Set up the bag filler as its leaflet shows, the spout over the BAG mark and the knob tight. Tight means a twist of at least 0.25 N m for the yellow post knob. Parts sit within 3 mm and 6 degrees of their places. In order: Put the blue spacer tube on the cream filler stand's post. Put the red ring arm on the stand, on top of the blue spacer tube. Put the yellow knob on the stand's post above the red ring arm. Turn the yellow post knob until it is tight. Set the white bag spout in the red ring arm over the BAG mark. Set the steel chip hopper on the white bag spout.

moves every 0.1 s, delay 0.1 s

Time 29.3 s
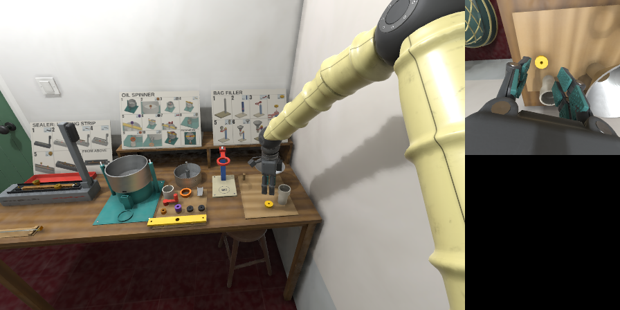C531 R539640414508600498525500597053e566496334

R502526499
R499512499
R499503499
hold
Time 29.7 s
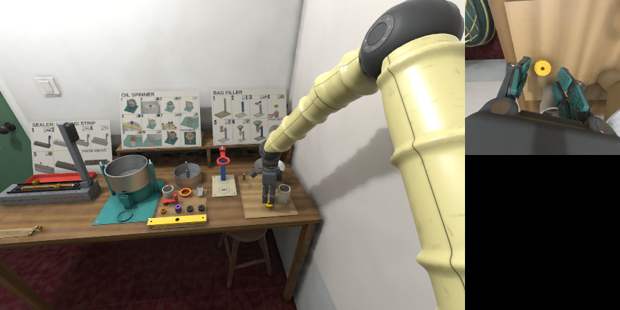C531 R540650413508600498524500597053e565503339

hold
R501510501
R501521501500500500497
R501526501
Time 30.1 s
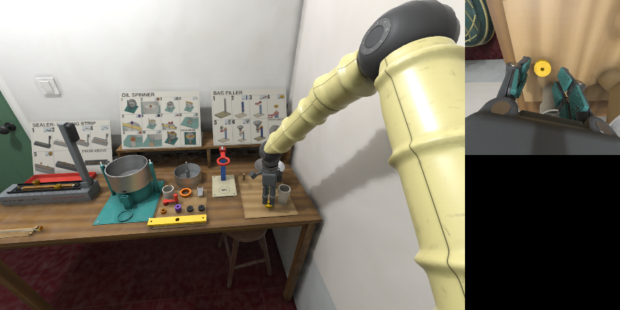C531 R540652414508600498524500597053e565503340

R502522500
R501512499
R500504499
hold
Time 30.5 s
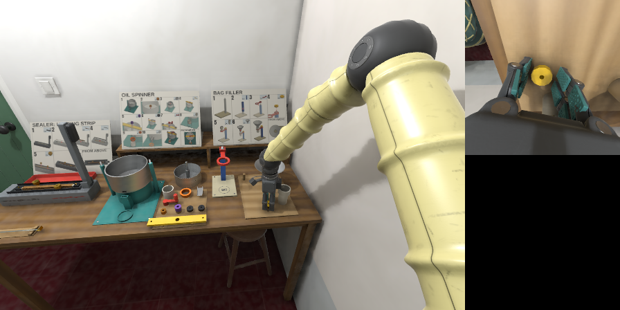C531 R540660414508600498524500597050e563509344

R500499500500500500460
R500499500500500500460
R500499500500500500460
R500500500500500500490
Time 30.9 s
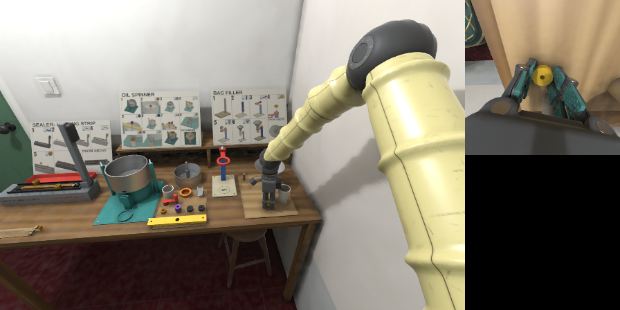C531 R540660414508600498524500597034e563509344

R500500500500500500490
R500500500500500500490
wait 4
R499486500
R498470500
R496454500
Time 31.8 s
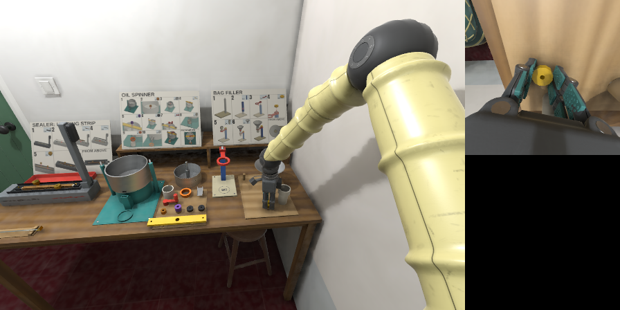C531 R540658414508600498524500597034e564508343

R496447500
R496445502500499500500
R495444504500498500500
R491446508499495500500e508482482
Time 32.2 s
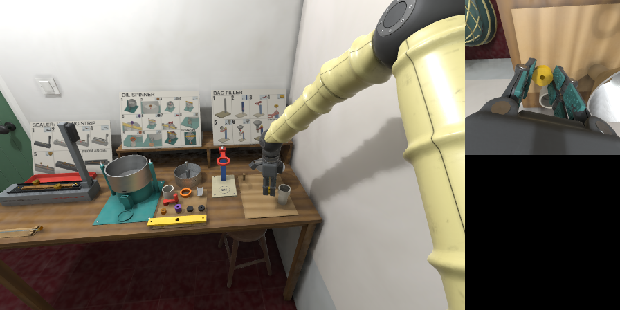C531 R539637414508600499523499597034e566496334

R486448512499491500500e507488487
R480454518499487499500e501495494
R474459524500484500500e496501501
R470470526500482500500e492507509
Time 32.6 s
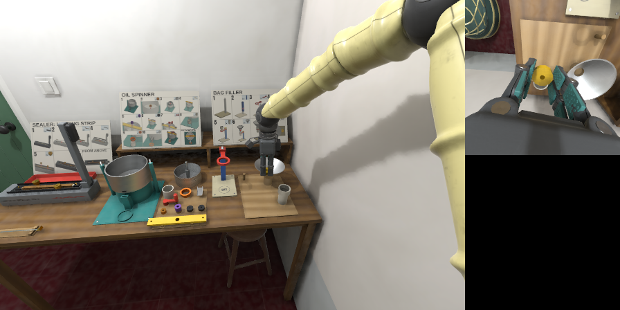C531 R533614419508600499511500599034e568489328

R468479528500481500500
R469487528500481500500
R469492528500481500500
R469495528501481500500
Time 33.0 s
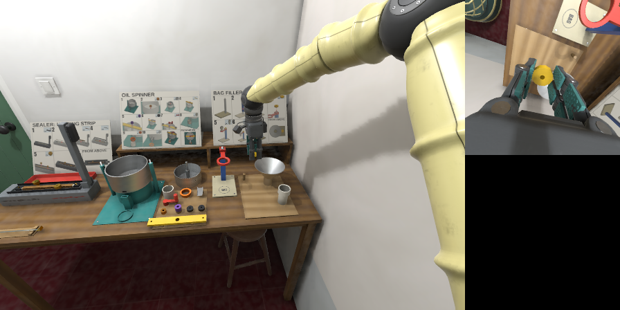C531 R521604431508600501483501599034e564494333

R468498528501481500500
R469500528500480501500
R469501527500480501500
R469501527501481500500
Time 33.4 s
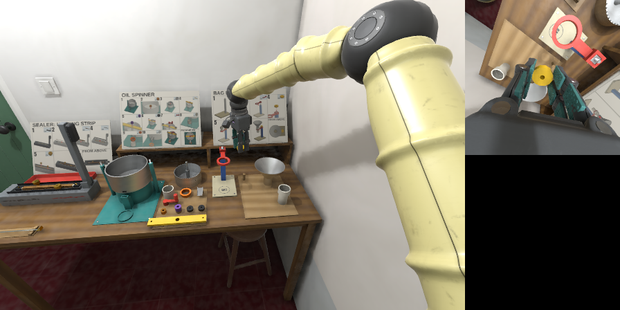C531 R507602443508600502456501590034e557505342

R469500527501481500500
R469500527501481500500
R470502526501482500500
R478508520501486500500
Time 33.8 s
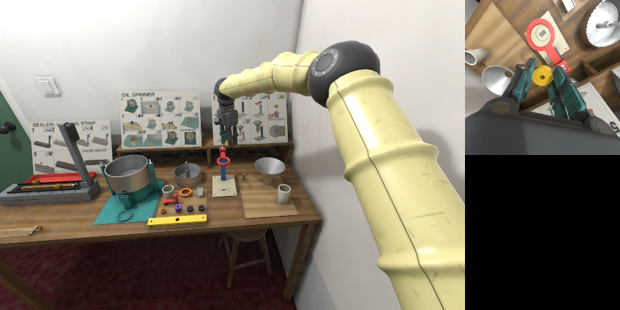C531 R494602454506600504432501573034e547518349

R485512513501491500500
R494509506
R499504502
hold
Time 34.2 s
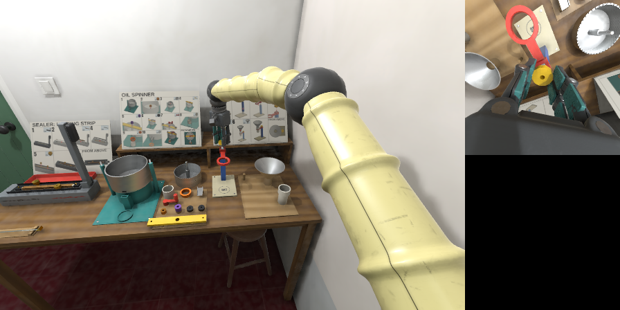C531 R487606461506600506422501563034e540527353

R500500499
hold
hold
R500502499
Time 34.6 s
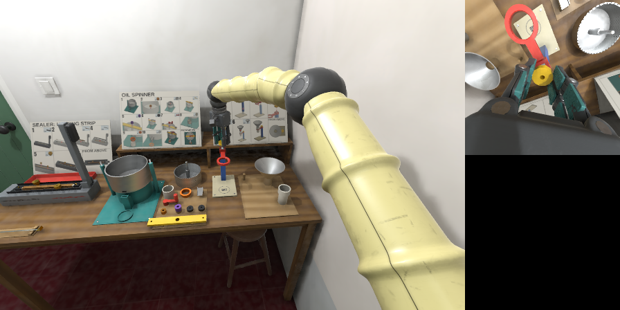C531 R487607461506600506422501563034e540527353

R499505499
R499506499500500499500
R499506500
R500506500
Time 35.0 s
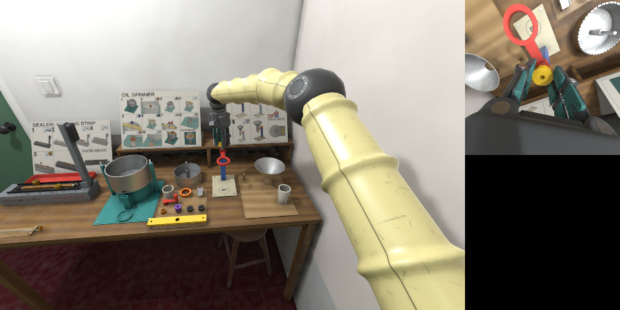C531 R486609460507600506422502563034e540527354

R500507500
hold
hold
R500501500498500502500
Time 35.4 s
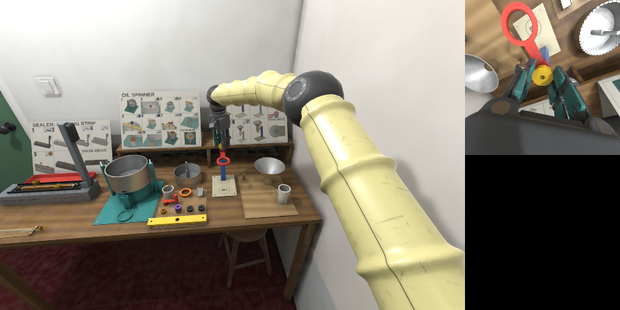C531 R487610461507600506422502563035e539528354

R500501500497500504500
R500501500496500504500
R500501500497504504500
R500501500499523503500
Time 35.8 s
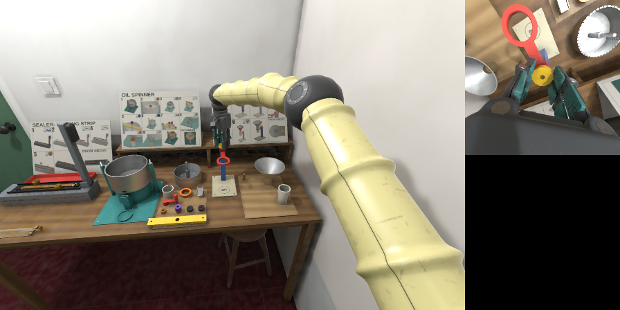C531 R487610461503600501423501563035e541531355

R499502500500543501500
R499502500500553501500e492496497
R499502500500555501500
R500502499500555500500
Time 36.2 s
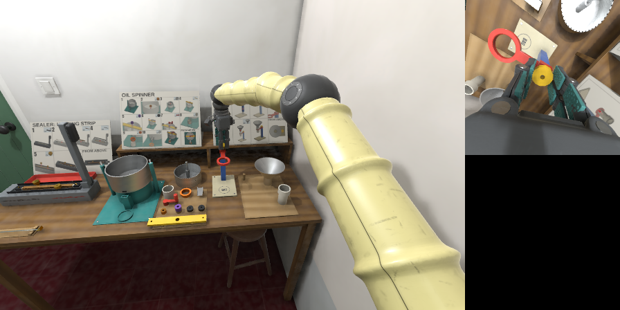C531 R487610461501600500474500597034e539530355

R500502499500555500500
R500502500500555500500
R499502500500556500500
R500502500500555500500e488496496
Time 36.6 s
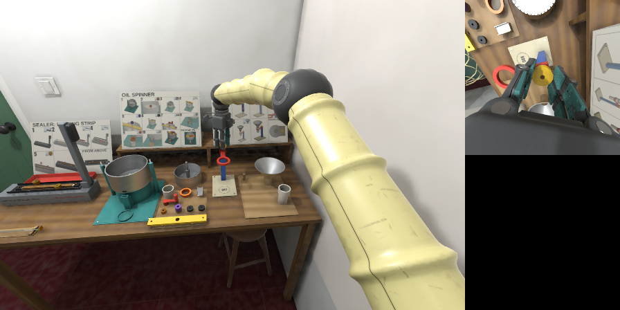C531 R487610461501600500553499585034e533527353

R500502500500556500500
R500502500500556500500
R500502500500556500500
R500502500500555500500
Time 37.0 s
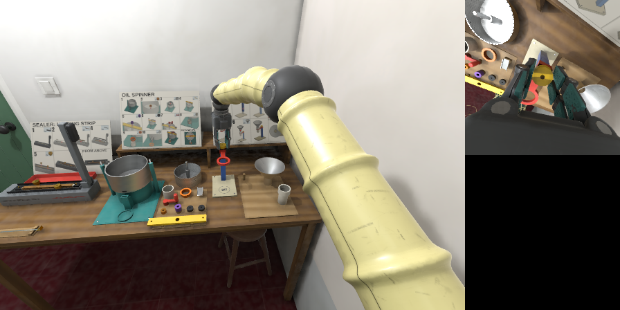C531 R487610461501600501598499519034e528526351

R500502500500555500500
R500502500500555500500
R500502500500556500500e489500497
R500502500500555500500
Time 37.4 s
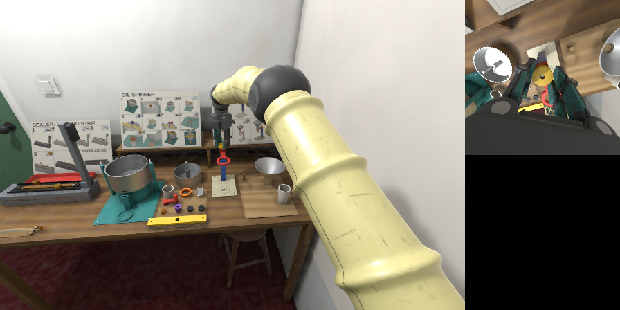C531 R487610461501600500581499441034e521525349

R501502500500555500500
R501502500500555500500
R501502500500555500500
R501502500500552500500
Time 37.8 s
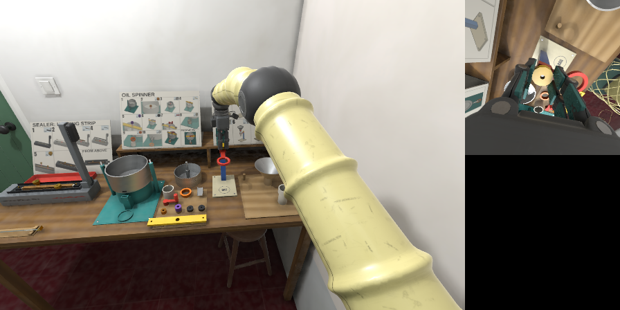C531 R487610461501600500513500401034e516526347

R500502500500548500500e494501497
R501502500500547500500e498500499
R501502500500547500500e500500500
R501502500500540500500e502499499
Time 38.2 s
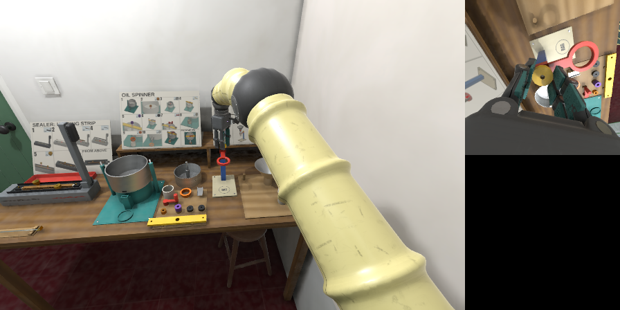C531 R486610461501600500444500417034e513526346

R501502500500523500500
R501502500500508500500
hold
hold
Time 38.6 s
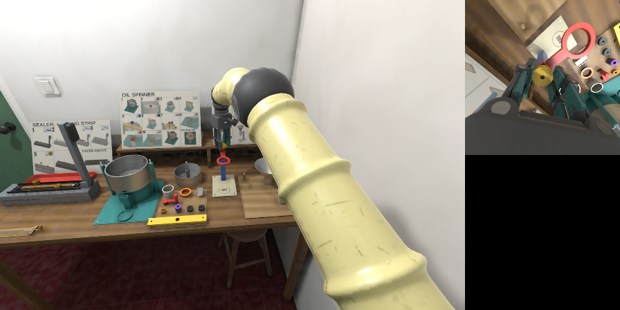C531 R487610461501600500422501437034e513526346

R501502500500499500515
R501502500500499500512
hold
hold
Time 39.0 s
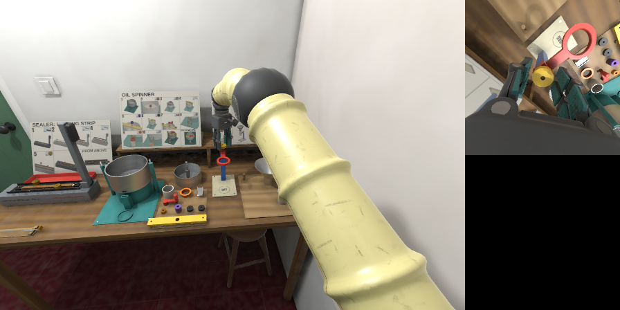C531 R487611461501600500423500437047e513526346

R499499499500494500500
R499500499500474500500e511498503
R500500500500455500500e522497506
R501499500500447500500
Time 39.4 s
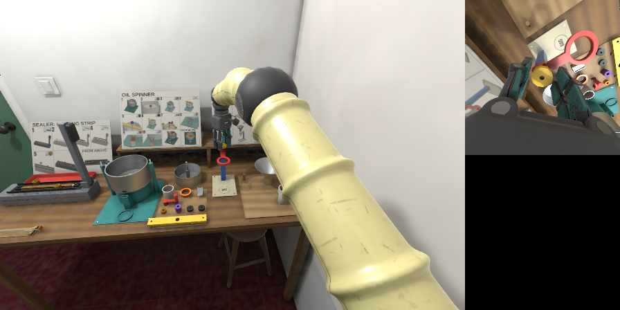C531 R487611461501600500441500419047e515526347

R500499500500446500500
R498499499500446500500
R499499500500446500500
R500499500500446500500e517502505
